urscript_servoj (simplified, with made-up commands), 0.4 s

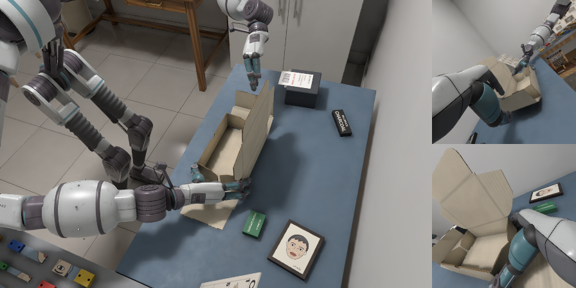R joints 52 60 -44 102 108 -23 21, 698 -211 31, -2 88 -47, 100 0 -5, 119, tips 22 -26 144, 30 143 144, 6 142 147. L joints 68 55 -48 109 106 -39 -52, 689 114 124, 25 -45 -86, -21 84 -50, 30, tips 21 -23 153, 22 -93 155, 8 -54 93. Torso joints 433. Base. Camera 973 -712 881, -31 55 -78, 91 40 -8
right: servoj([0.9008, 1.0552, -0.7637, 1.7812, 1.8924, -0.4095, 0.3582])
right: rq_move(0)
right: set_thumb([0.022, -0.026, 0.144])
right: set_index([0.030, 0.143, 0.144])
right: set_middle([0.006, 0.142, 0.147])
left: servoj([1.1856, 0.9637, -0.8362, 1.9059, 1.8502, -0.6852, -0.9129])
left: rq_move(190)
left: set_thumb([0.021, -0.023, 0.153])
left: set_index([0.022, -0.093, 0.155])
left: set_middle([0.008, -0.054, 0.093])
set_torso([0.433])
set_base([0.000, 0.000, 0.0000])

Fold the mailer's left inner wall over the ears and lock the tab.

right: servoj([0.9037, 1.0539, -0.7666, 1.7787, 1.8921, -0.4140, 0.3625])
right: set_thumb([0.021, -0.022, 0.145])
right: set_index([0.028, 0.135, 0.147])
right: set_middle([0.006, 0.139, 0.148])
left: servoj([1.1592, 0.9775, -0.8187, 1.8984, 1.8730, -0.6831, -0.9472])
left: rq_move(189)
left: set_thumb([0.021, -0.022, 0.153])
left: set_index([0.022, -0.093, 0.154])
set_base([0.000, 0.000, 0.0003])
